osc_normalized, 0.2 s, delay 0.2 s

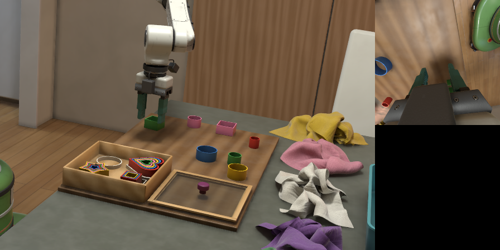R 626 53 87, 1 0 -100, -100 -2 -1, 53. Base. Camera 1384 -1466 643, -37 87 -32, 90 42 11

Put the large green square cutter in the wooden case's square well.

[-0.096, 0.241, -0.037, 0.009, 0.004, -0.027, -0.13, 0.000, 0.000, 0.000]
